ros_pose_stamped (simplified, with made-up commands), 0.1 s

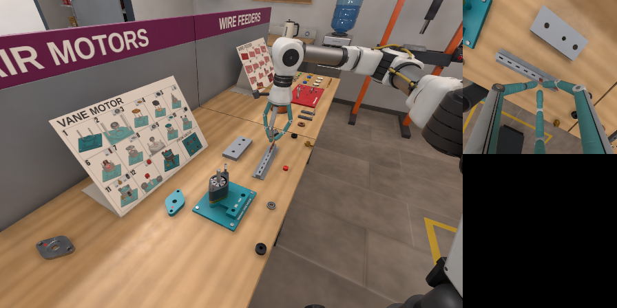R 337 -520 940, 0 0 -100, -37 -93 0, 13, tips 0 -13 200, 11 7 199, -11 6 199. Base. Camera 463 168 1377, 3 -79 -61, -100 -6 4
pose: {position: {x: 0.3366, y: -0.5203, z: 0.9399}, orientation: {x: -0.983, y: 0.186, z: -0.002, w: 0.000}}
gripper: {position: 0.0135}
thumb: {thumb_x: 0.0000, thumb_y: -0.0133, thumb_z: 0.1996}
index: {index_x: 0.0110, index_y: 0.0069, index_z: 0.1991}
middle: {middle_x: -0.0114, middle_y: 0.0064, middle_z: 0.1994}
base: {forward: 0.0000, left: 0.0000, turn_left: 0.000}

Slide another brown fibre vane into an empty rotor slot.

pose: {position: {x: 0.3361, y: -0.5209, z: 0.9384}, orientation: {x: -0.984, y: 0.179, z: 0.000, w: 0.001}}
gripper: {position: 0.0140}
thumb: {thumb_x: 0.0000, thumb_y: -0.0135, thumb_z: 0.1997}
index: {index_x: 0.0120, index_y: 0.0063, index_z: 0.1989}
middle: {middle_x: -0.0110, middle_y: 0.0060, middle_z: 0.1992}
base: {forward: 0.0000, left: -0.0001, turn_left: 0.000}
